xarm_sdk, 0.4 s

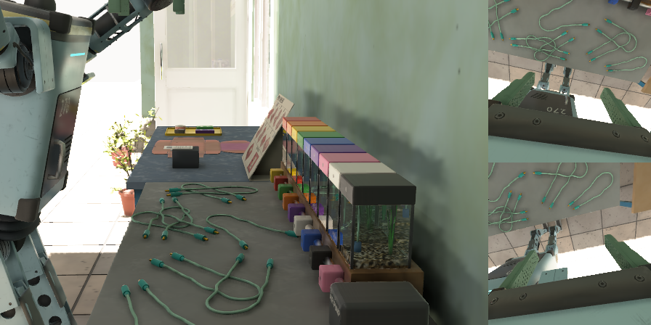R 265 -341 1352, 0 0 -100, 0 -100 0, 110. L 361 -56 1368, 0 0 -100, 0 -100 0, 110. Base. Camera 420 -1527 1294, 6 98 -19, 100 -6 1
right.set_servo_cartesian([265.2, -341.2, 1352.1, 180.0, -0.1, 0.0])
right.set_gripper_position(850)
left.set_servo_cartesian([361.1, -55.5, 1367.5, 179.9, -0.2, 0.0])
left.set_gripper_position(850)
base.move(0.0, 0.0, 0.0)

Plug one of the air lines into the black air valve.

right.set_servo_cartesian([266.3, -340.0, 1348.7, 182.5, 0.3, -1.5])
left.set_servo_cartesian([361.4, -55.6, 1367.4, 179.9, -0.2, 0.0])
